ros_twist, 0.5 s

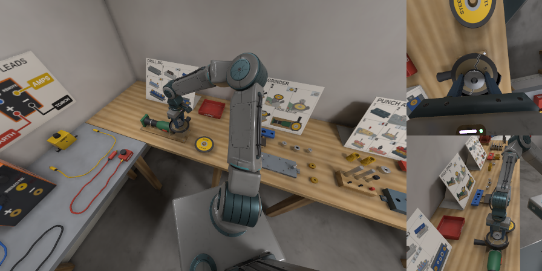R 563 112 116, -1 -1 -100, -70 71 0, 47. Camera -5 128 699, 60 -17 -79, -27 -96 0

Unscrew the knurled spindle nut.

twist: {linear: {x: -0.002, y: 0.003, z: 0.001}, angular: {x: 0.01, y: 0.00, z: 2.24}}
gripper: {position: 0.037}
